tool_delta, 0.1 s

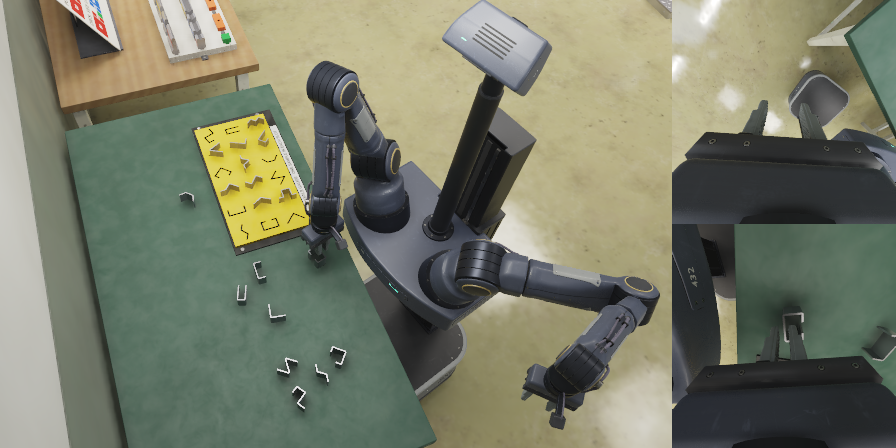R 41 1405 827, 0 100 0, -79 0 -61, 13. L 521 1260 367, 0 100 0, -91 0 41, 45. Base. Camera 1457, 5 84 54, 100 -6 0

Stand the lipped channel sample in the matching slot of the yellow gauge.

R500500513 L500500500 B500500500
